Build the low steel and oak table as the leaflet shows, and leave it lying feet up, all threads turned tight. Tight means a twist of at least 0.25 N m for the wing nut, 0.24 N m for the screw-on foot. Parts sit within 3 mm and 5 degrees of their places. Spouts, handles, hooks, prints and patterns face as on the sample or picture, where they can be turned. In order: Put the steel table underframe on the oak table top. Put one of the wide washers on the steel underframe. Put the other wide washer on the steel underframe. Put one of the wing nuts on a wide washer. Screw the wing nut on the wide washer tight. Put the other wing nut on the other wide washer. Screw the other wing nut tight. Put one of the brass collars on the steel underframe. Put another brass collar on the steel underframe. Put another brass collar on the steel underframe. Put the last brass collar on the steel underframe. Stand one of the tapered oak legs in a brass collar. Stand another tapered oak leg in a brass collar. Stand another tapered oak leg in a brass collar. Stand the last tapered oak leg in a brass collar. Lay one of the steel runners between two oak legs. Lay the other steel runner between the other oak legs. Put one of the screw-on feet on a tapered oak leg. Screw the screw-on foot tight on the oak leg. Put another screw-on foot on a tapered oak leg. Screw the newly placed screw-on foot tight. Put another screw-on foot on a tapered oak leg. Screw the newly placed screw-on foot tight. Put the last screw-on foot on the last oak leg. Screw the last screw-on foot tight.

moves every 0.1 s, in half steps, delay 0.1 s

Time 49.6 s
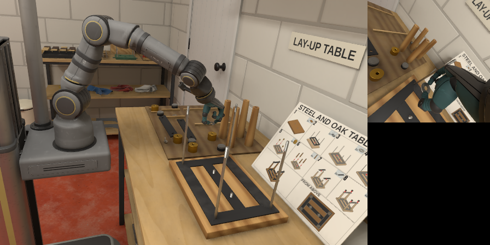C524 R534595466500600500590500544011t514522591i515555592m505538553e440526472

R510490354500530500500
R516508357500528500500
R522528362500528500500
R530554374500524500500
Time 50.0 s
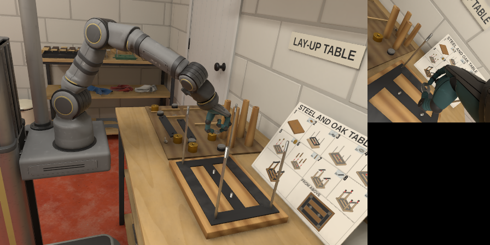C524 R537595443500600501596500530011t514522591i515555592m505538553e445529467

R539578389500522500500e566554462
R543602411498516499500
R547614432498514499500
R546616455
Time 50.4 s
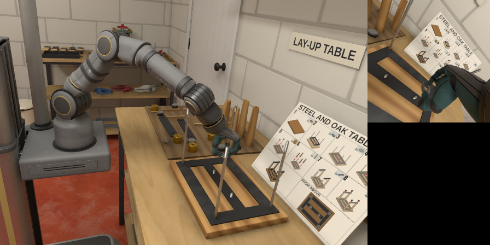C524 R543609428500600501598500520011t514522591i515555592m505538553e455538460

R543610471498506499500
R534590481
R525566489
R515538494500502500500
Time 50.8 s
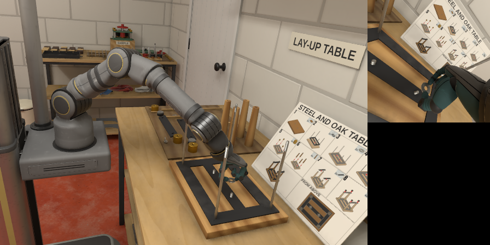C524 R549624423500600500599500517011t514522591i515555592m505538553e463548456

R507518498
hold
hold
hold
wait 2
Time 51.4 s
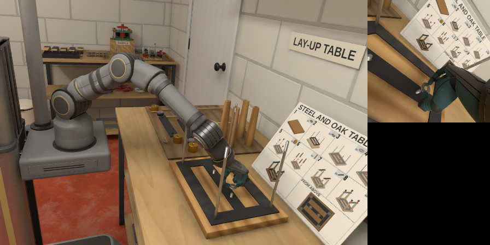C524 R550626423500600500599500516011t514522591i515555592m505538553e464550455

hold
hold
R500500503
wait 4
R501512498498500499500
R501524498
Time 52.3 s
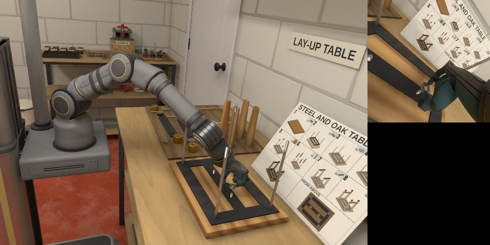C524 R550627423500600500599500516011t514522591i515555592m505538553e464550455

R501532498500500497500
R501530498
R501528498
R501524498
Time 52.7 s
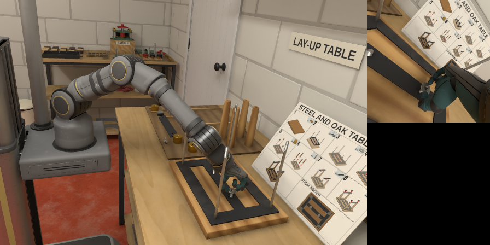C524 R550631423501600500599499516011t514522591i515555592m505538553e464551454

R502524501
R500522503
hold
R500508500
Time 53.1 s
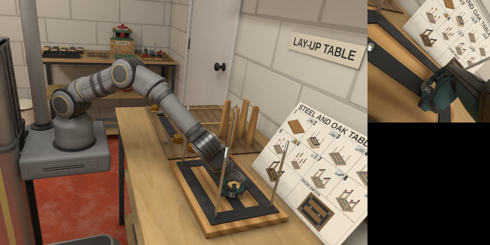C524 R550635423501600500599499517011t514522591i515555592m505538553e465553453

hold
hold
hold
Rt501503499i500496499
Rt500501500i500498500
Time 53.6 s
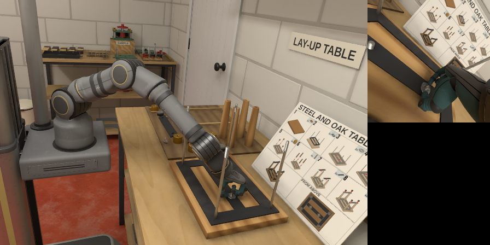C524 R550635423501600500599499517011t514522591i515555592m505538553e465553453

Rt500499500i500501500
Ri500502500
Rt499497500i500503500
Rt499494501i499507500m500499503
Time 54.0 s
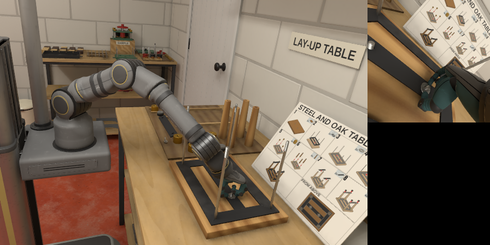C524 R550635423501600500599499516013t514521591i515556592m505538553e465553453

Rt499495500m500499506
Rm500498506
Rt500499499m500500506
Rm500500504
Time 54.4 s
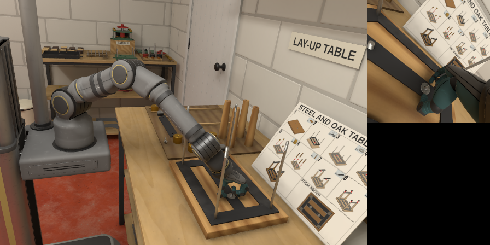C524 R550635423501600500599499516020t513516591i514562592m505536558e465553453

Rm500501503
hold
Rm500500501
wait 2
R500482500
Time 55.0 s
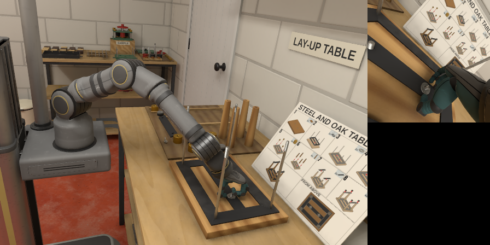C524 R550635423501600500599499516020t514516590i514562592m505537562e465553453

R499460502
R497426503
R495400506
R491376508500502500500
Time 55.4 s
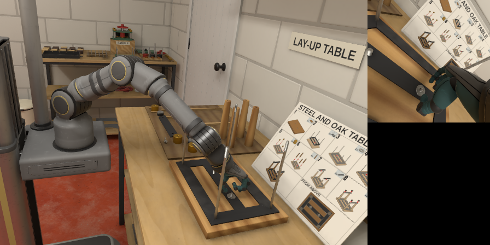C524 R550627423502600500599498516020t514516590i514562592m505536562e463549455

R488362508
R487354510
R486352514499504502500
R480356527
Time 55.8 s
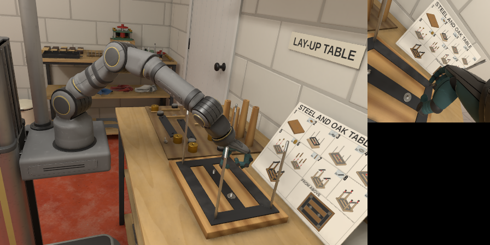C524 R548605425502600500599498515020t514516590i514562592m505536562e457541459

R474364546502504501500
R465388575502504501500
R459416601502504501500
R454448623
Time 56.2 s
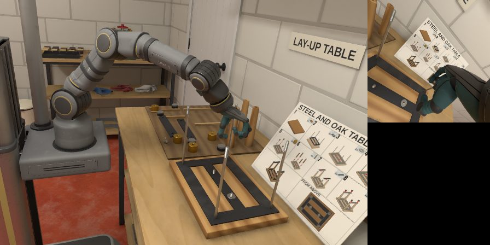C524 R543586434501600500599499513020t514516590i514562592m505536562e449532466

R453472636500504500500
R452492640
R453504643500504500500
R453514643
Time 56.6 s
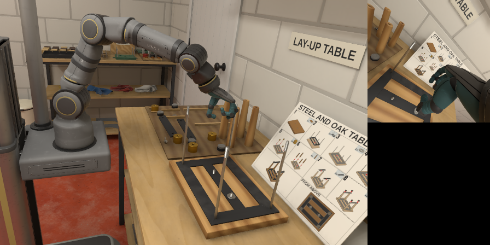C524 R536583456501600500599499511020t514516590i514562592m505536562e436525474

R454522642500502503500
R455528640500502503500
R457534641
R457536641500502500500
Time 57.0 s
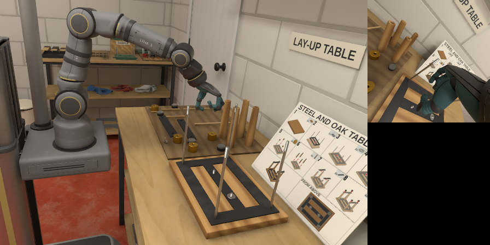C524 R528587478501600499600499509020t514516590i514562592m505536562e426522476

R457540641
R457540639500504500500
R457544639
R458544637502504501500
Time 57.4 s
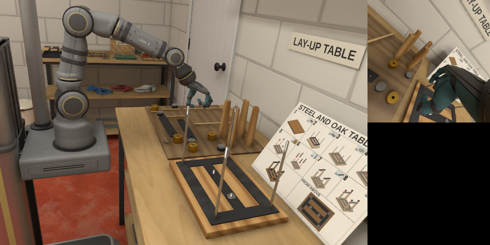C524 R521593500501600499600500508020t514516590i514562592m505536562e423521478

R459546638
R461548637
R461550637503502500500
R461550637501504498500
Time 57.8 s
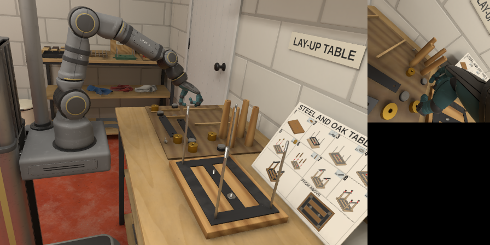C524 R515601521500600499600500507020t514516590i514562592m505536562e426522483

R461550637
R461550637e525522573
R461550637502502501500
R462552635502502501500
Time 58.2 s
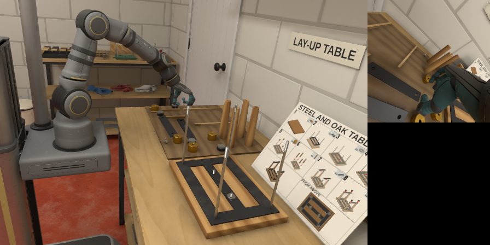C524 R508609543500600499600500505020t514516590i514562592m505536562e430525493

R465552635
R465554635501504498500
R466556636
R470560635
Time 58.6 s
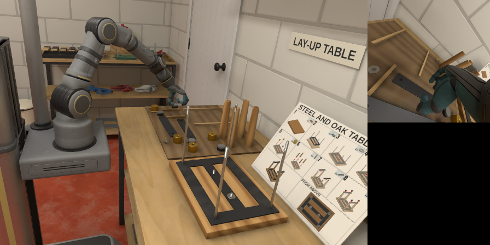C524 R503617564500600499600500503020t514516590i514562592m505536562e433533507

R476562631502502501500
R485564621502502501500
R495564605
R509556573
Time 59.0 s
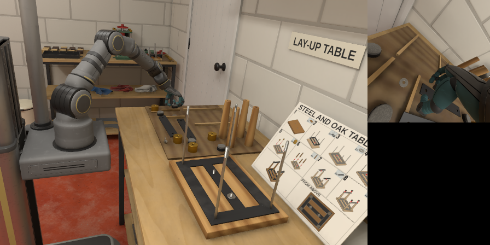C524 R500627584500600499600500502020t514516590i514562592m505536562e436545521

R518544544
R517528520
hold
hold
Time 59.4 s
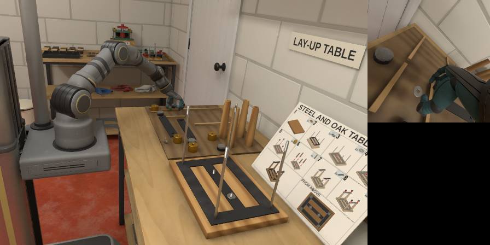C524 R502633590500600500600500502020t514516590i514562592m505536562e439553526

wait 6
R500498497
hold
hold
hold
R501510498
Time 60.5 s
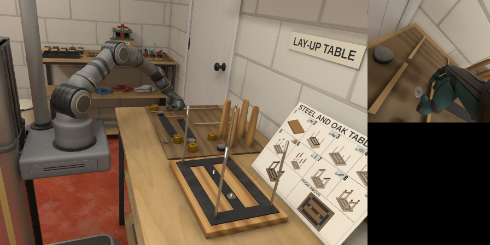C524 R502633590500600500600500502020t514516590i514562592m505536562e439553525

R501522496
R501532496
R500534497
R500532497
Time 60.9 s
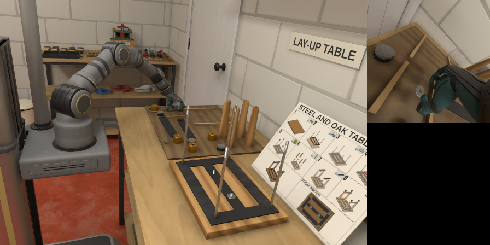C524 R502636590500600500600500502020t514516590i514562592m505536562e439554526

R501528498
R501520498
hold
hold
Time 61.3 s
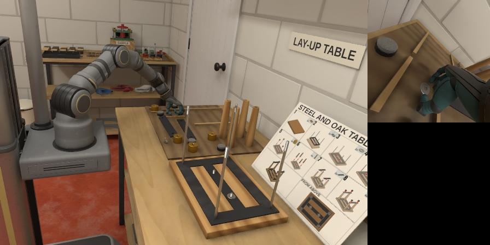C524 R502640590500600500600500502020t514516590i514562592m505536562e439556527

Rt500503500i500497500
Rt501505500i500495500
hold
Ri500495500
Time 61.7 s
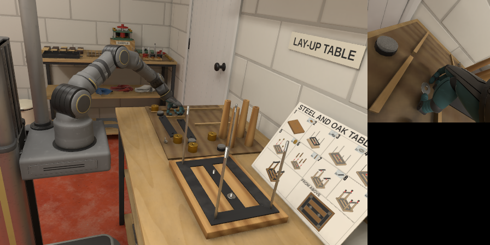C524 R502641590500600500600500502015t514520590i514558591m505536562e439556528

Rt500502500i500496500
Ri500496501
Rt500502500i500496501
Rt500501500i500500501
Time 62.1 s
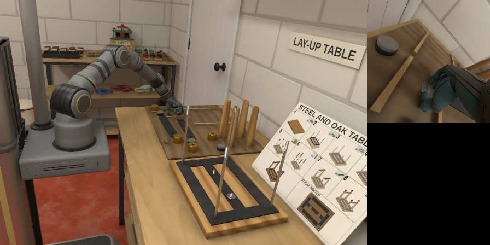C524 R502641590500600500600500502011t514522591i515555591m505536562e439556528

Rt500501499i500499499
Rt500504498i500496498m500500497
hold
Ri501495499
Rm500500497
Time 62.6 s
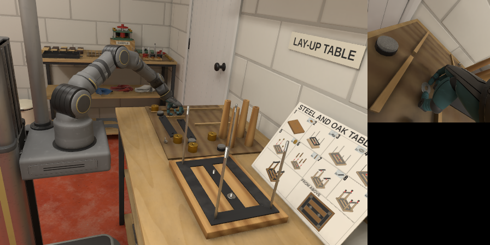C524 R502641590500600500600500502011t514522590i515555591m505536559e439556528

hold
Rm500500497
hold
Rm500500497
R501500498
R500492500
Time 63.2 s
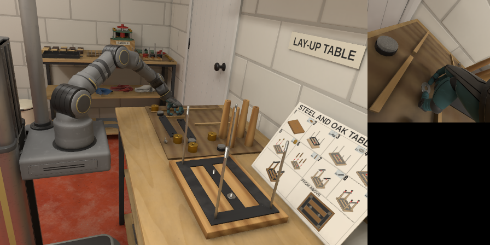C524 R502641590500600500600500502011t514522591i515555591m505537555e439556527

R500482500m500501498
R497468503500494500500t501503499
R497456500500490500500t500501499i500497498m500501500
R501442480500484500500m500500502
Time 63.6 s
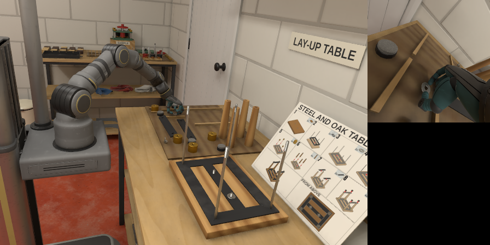C524 R502637590500600500600500504011t514522591i515555592m505537553e439554526

R507432454500482500500t500501499i500497499
R517426420500480500500m500499503
R525428393500482500500
R528430374500484500500
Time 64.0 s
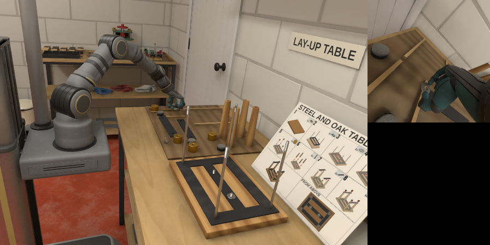C524 R504626581500600500599500515011t514522590i514555592m505537556e438542517

R528432367500486500500t501502499i501496498
R530434365499486502500m500501499
R531436364499486502500t500503499i501495498m500501498
R532438362499486502500t500504499
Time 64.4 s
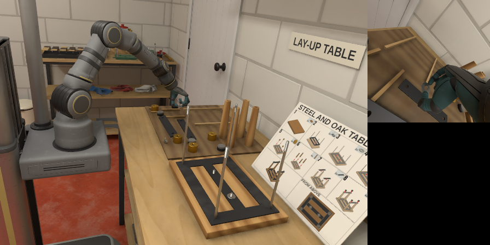C524 R508616560500600500597500522011t515522591i515555592m505537556e436531502

R532440362500488500500m500500498
R531440361500488500500i501495498m500500498
R531440364500488500500
R532440362500488500500
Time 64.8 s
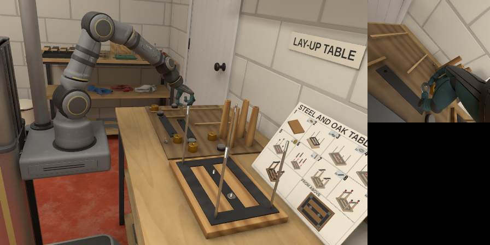C524 R513607539500600501596500529011t514522591i515555592m505538554e431524488

R532442362497488500500
R533442361497488500500
R533446361498486499500
R533450361500484500500
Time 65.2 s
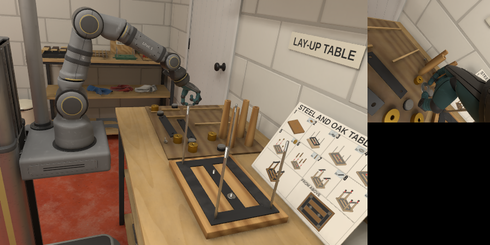C524 R518598517500600500594500535011t514522591i515555592m505538553e427522480

R535454359500482500500
R536462358500482500500
R537468356500480500500
R540480356500478500500
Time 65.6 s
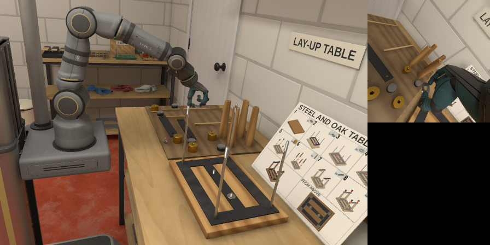C524 R524591495500600500590500543011t514522591i515555592m505538553e427522476

R541494354500474500500
R545514357498472499500
R543534361500468497500
R543562374498466499500
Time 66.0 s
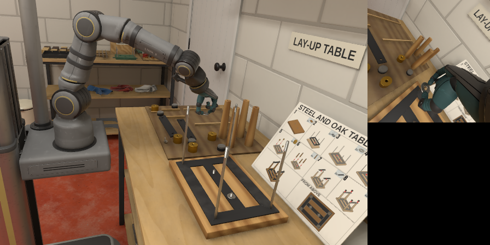C524 R530592473500600500583500556011t514522591i515555592m505538553e437525471

R542586391500464500500
R538610414500462500500
R532626438501462498500
R526628459501466498500
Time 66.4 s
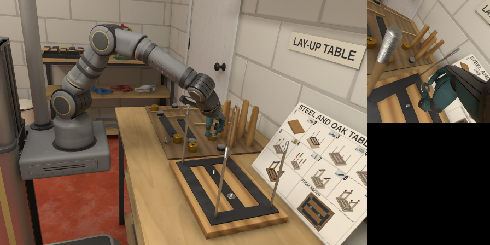C524 R537607458500600500570500571011t514522591i515555592m505538553e451534462

R521620476500470497500
R514596486498478499500
R511572491498484499500
R507542495
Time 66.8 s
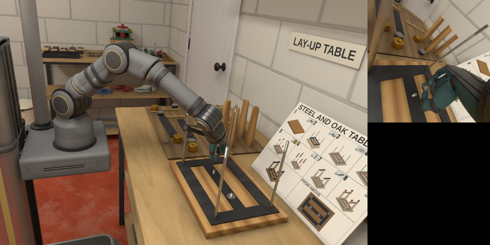C524 R539624455500600500560500580011t514522591i515555592m505538553e460544457

Rt501502498i500497498
R502508501500498500500t501501499i500497499m500500501
R500502500m500500502
Rt500501499m500499503
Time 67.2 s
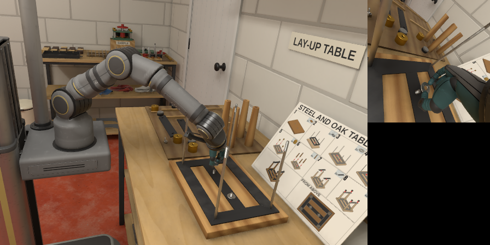C524 R540627454500600500558500582011t515522591i514555592m505537554e461546456

hold
hold
R500512500
R503524500501500498500
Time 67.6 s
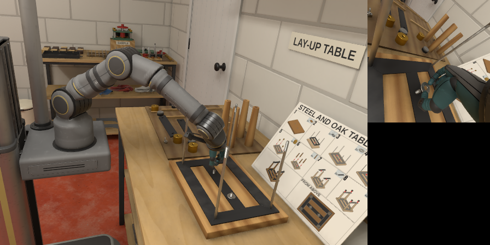C524 R540627454500600500558500582011t515522591i514555592m505537556e461546456

R503530500
R503530500503500500500
R500528500
R500526500
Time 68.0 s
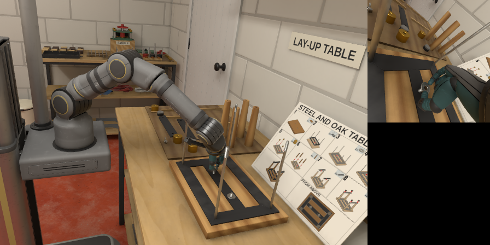C524 R540631454501600501558499582011t515522591i514555592m505537556e463548455

R500524500
R500522500
hold
R500508500
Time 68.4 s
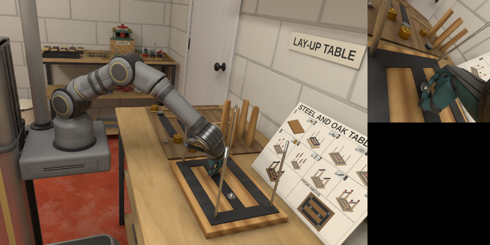C524 R540635454501600502558498582011t515522591i514555592m505537556e464550454

hold
hold
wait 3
R500502503
hold
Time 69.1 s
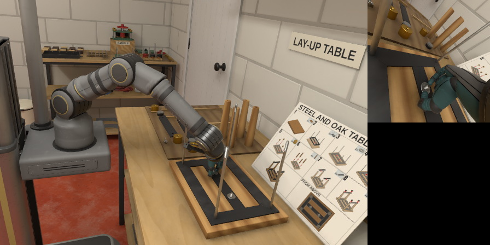C524 R540635454501600502558498582011t515522591i514555592m505537556e464550454

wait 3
Ri500498499
Rt501500500i500499500
Rt500499500i500501500
Rt500498500i500502500
Rt500497500i500503500
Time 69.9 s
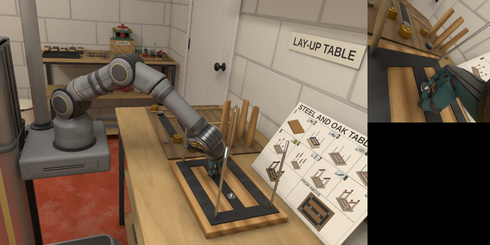C524 R540636454501600502558498582011t515522591i515555591m505537556e464550454

Rt499496501i499504500
Rt499493500i499508500m500500502
Ri499508500m500500504
Rt499494500i499507500m500500505
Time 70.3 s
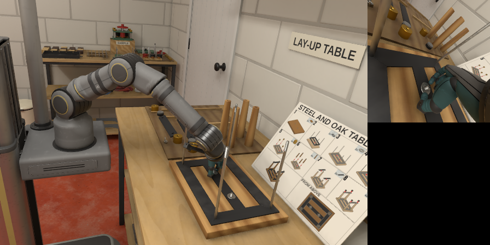C524 R540636455501600502558498582018t514517590i514560591m505536557e464550454

Rt499496500
R500494500t499500500i500501500m500500503
R500482500t500502500i501497500m500500501
R500464500t500506500i501493499m500500498
